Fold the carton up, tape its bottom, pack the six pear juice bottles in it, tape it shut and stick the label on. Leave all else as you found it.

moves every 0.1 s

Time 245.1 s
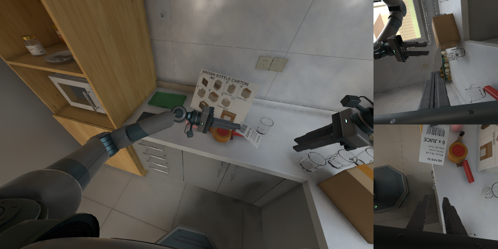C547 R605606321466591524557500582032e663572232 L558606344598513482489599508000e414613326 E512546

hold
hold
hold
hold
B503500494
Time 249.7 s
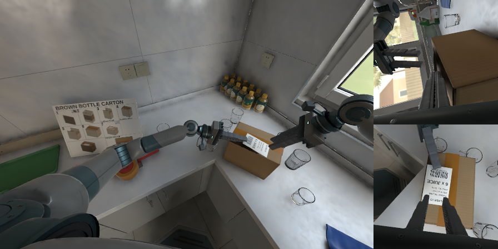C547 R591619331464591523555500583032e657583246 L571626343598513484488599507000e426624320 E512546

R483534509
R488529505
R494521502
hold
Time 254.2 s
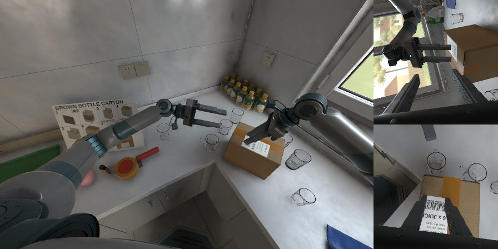C547 R573624343464591523555500583055e646592265 L541605354598513484488599508078e403612322 E512546

R549459466
R561462457500500500514
R568465454
R566468455499500500505
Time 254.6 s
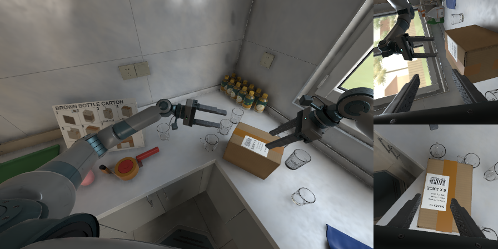C547 R591613331465590524555500583076e656583250 L541604355598513484488599508078e403612323 E512546

R555474462
R540480472
R523488483
R511493491
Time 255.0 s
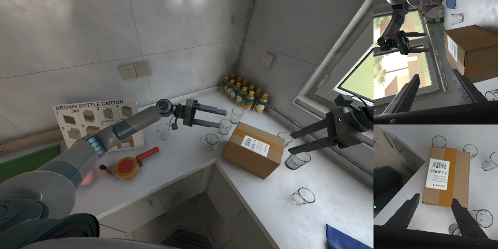C547 R604607323464590523555500583076e662574235 L541604355598513484488599508078e403612323 E512546

hold
hold
hold
R499499499
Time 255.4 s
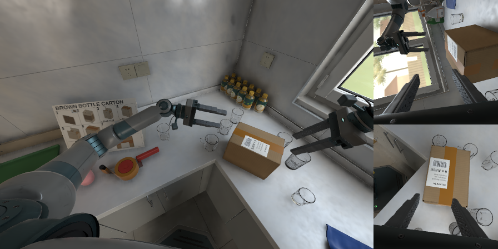C547 R604606322464591523555500583076e662573234 L541604355598513484488599508078e403612323 E512546

hold
hold
hold
hold
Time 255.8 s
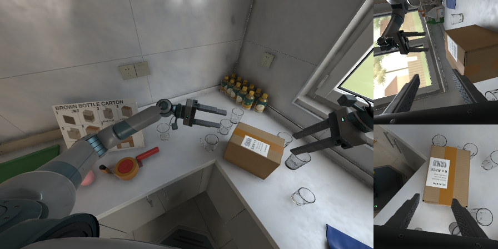C547 R604607322465591523555500583076e662573234 L541604355598513484488599508078e403612323 E512546

done
